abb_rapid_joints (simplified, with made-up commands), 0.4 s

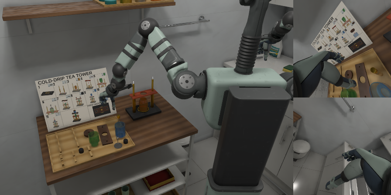R joints 163 52 57 126 75 -16 -20, 419 -237 428, 0 0 -100, 100 0 0, 81, tips 13 -10 103, 18 89 104, 3 90 105, -11 90 102. L joints 137 25 -68 123 -36 23 -6, 282 576 190, 0 2 -100, -62 -78 -2, 68, tips 13 1 104, 20 -79 105, 5 -79 105, -8 -34 55. Torso joints 758. Base. Camera -768 359 879, 85 1 -52, 1 -100 0
T_ROB_R: MoveAbsJ [163.4,51.9,57.4,126.1,75.0,-15.8,-20.0], v10, fine, tool0;
T_ROB_R: g_MoveTo 80.6;
T_ROB_R: Set_thumb [12.5,-10.3,103.3];
T_ROB_R: Set_index [17.8,89.0,104.3];
T_ROB_R: Set_middle [3.3,89.6,105.3];
T_ROB_R: Set_ring [-10.6,89.9,102.2];
T_ROB_L: MoveAbsJ [136.5,25.0,-67.6,122.8,-35.5,23.0,-5.9], v10, fine, tool0;
T_ROB_L: g_MoveTo 67.5;
T_ROB_L: Set_thumb [12.8,1.0,104.3];
T_ROB_L: Set_index [19.7,-78.9,105.3];
T_ROB_L: Set_middle [5.1,-79.2,105.4];
T_ROB_L: Set_ring [-8.2,-34.1,55.1];
Set_torso [757.7];
Set_base [0.0,0.0,0.0];

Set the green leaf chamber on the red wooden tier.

T_ROB_R: MoveAbsJ [163.3,51.8,57.4,126.0,75.0,-15.7,-20.0], v10, fine, tool0;
T_ROB_L: MoveAbsJ [138.6,45.4,-78.7,112.8,-46.8,22.5,-21.6], v300, fine, tool0;
T_ROB_L: g_MoveTo 67.6;
T_ROB_L: Set_thumb [13.0,0.8,104.4];
T_ROB_L: Set_index [19.6,-79.3,105.3];
T_ROB_L: Set_middle [5.1,-79.5,105.4];
T_ROB_L: Set_ring [-8.2,-34.0,54.7];
Set_base [0.0,-0.1,0.0];
